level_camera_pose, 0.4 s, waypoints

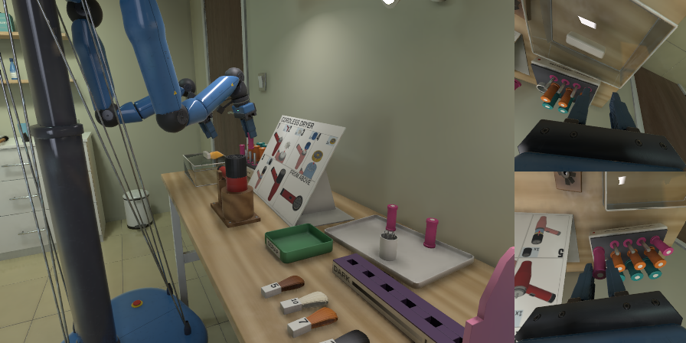R -31 186 1263, 24 96 14, -52 0 86, 24. L -208 204 1397, 37 91 17, -58 8 81, 37. Base. Camera 377, -1 26 97, 100 3 0
R492546566524596514448500586024 L448551599537591517442508581037 B500500500

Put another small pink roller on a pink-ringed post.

R495551580524596513455500589021 L438551599538591518441509580037
